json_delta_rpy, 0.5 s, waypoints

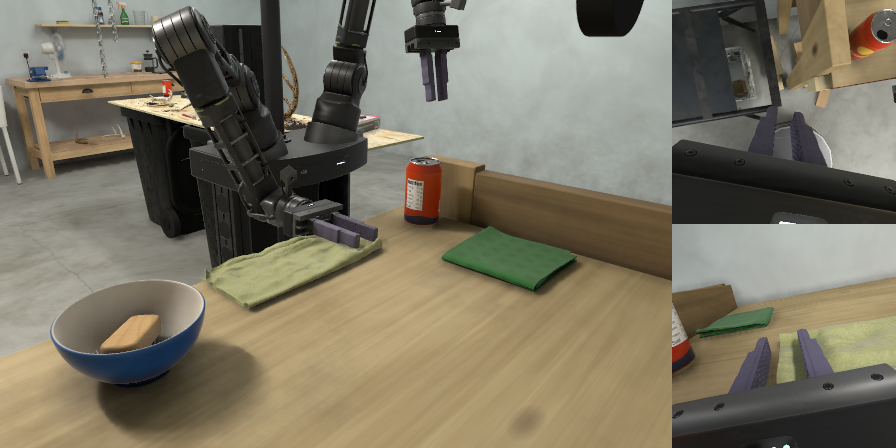R 587 -317 14, 100 1 -2, 1 -100 5, 36. L 481 45 213, 24 -10 -97, -38 -93 0, 20. Camera 1108 -916 339, -65 67 -36, 72 70 0

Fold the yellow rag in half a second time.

{"right": {"position": {"x": -0.8, "y": -9.2, "z": -2.5}, "rotation": {"roll": -2.6, "pitch": 0.0, "yaw": 0.2}, "grip": 0.11}, "left": {"position": {"x": -0.2, "y": 0.1, "z": 0.1}}}
